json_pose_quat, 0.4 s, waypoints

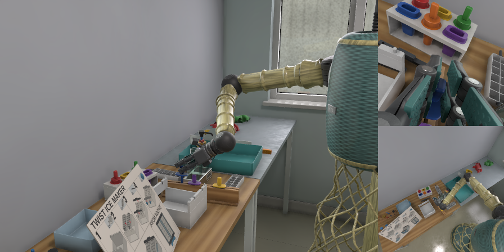R 761 -201 944, 76 -34 -55, -40 -91 0, 11. Camera 908 1301 1545, -12 -96 -27, -99 12 -1
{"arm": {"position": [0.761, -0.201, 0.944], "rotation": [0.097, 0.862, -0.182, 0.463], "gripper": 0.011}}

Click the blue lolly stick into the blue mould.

{"arm": {"position": [0.785, -0.200, 1.011], "rotation": [0.071, 0.872, -0.126, 0.468], "gripper": 0.000}}
